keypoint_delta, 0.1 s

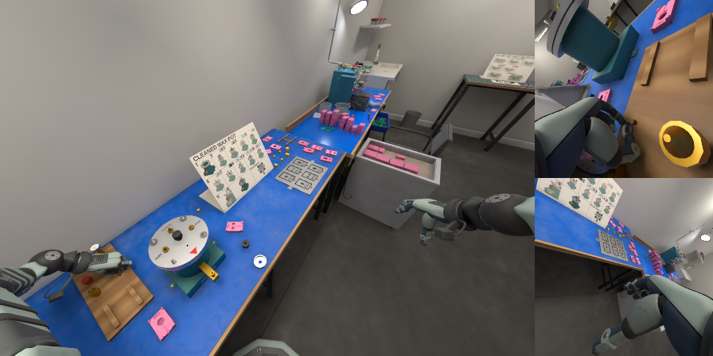R 395 426 276, 2 100 -1, -8 1 100, 81, tips 13 -10 103, 18 89 104, 3 90 105, -11 90 102. L -533 693 256, 0 100 8, -91 4 -42, 9, tips 14 -24 90, 15 -53 91, 6 -37 56, -9 -35 50. Base. Camera 1503, 0 67 74, 100 0 0

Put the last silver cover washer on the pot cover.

R500500500 L500494500505500502497500498t500499499i500504499m500500500r500500500 B500500500
